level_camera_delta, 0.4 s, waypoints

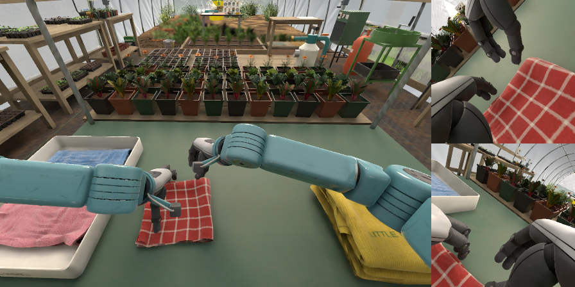R -57 391 353, -33 94 1, -35 -13 93, 30, tips 15 24 124, 21 69 126, 4 69 125. L -130 426 271, -1 100 -1, -6 -1 -100, 96, tips 16 28 113, 21 -121 113, 4 -123 114. Base. Head 0 40. Camera 449, 0 64 77, 100 0 0

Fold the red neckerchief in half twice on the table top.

R500500500500500500501t500500500i500500500m500500500 L504501500501499507500t500502499i500498499m500500499 B500500500
